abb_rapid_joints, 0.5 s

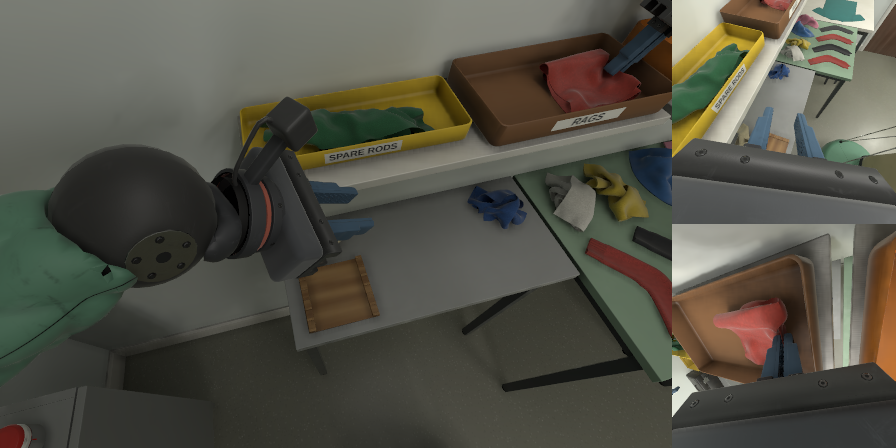R joints 65 56 -54 94 97 -92 32, 820 -363 416, 0 41 -91, 4 -91 -41, 3. L joints 90 71 -92 134 96 -37 -23, 607 158 456, 28 -74 -62, -96 -22 -17, 31. Torso joints 815. Base. Camera 417 211 748, 52 -9 -85, -21 -98 -3
T_ROB_R: MoveAbsJ [65.2,55.7,-53.9,93.6,97.1,-91.6,32.3], vmax, fine, tool0;
T_ROB_R: g_MoveTo 3.1;
T_ROB_L: MoveAbsJ [89.6,70.9,-91.7,134.3,96.0,-36.8,-22.6], vmax, fine, tool0;
T_ROB_L: g_MoveTo 30.8;
Set_torso [815.0];
Set_base [0.0,0.0,0.0];

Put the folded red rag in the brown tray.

T_ROB_R: MoveAbsJ [65.3,55.6,-54.1,93.5,96.7,-91.9,32.4], vmax, fine, tool0;
T_ROB_R: g_MoveTo 18.1;
Set_base [-0.1,0.0,0.0];
